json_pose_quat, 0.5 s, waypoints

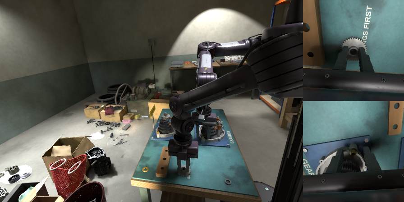R 394 89 48, 0 0 -100, 100 -8 0, 41. L 480 290 23, 1 0 -100, -100 0 -1, 21. Base. Camera 439 776 508, 27 -90 -35, -96 -25 -10
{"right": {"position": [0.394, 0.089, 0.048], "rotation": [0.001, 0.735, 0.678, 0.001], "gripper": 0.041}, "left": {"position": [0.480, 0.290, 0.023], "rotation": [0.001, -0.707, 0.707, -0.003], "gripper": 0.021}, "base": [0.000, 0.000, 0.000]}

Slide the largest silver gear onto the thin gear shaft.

{"right": {"position": [0.394, 0.087, 0.068], "rotation": [-0.002, 0.735, 0.678, -0.001]}, "left": {"position": [0.477, 0.282, 0.036], "rotation": [-0.002, -0.707, 0.707, -0.002], "gripper": 0.012}}
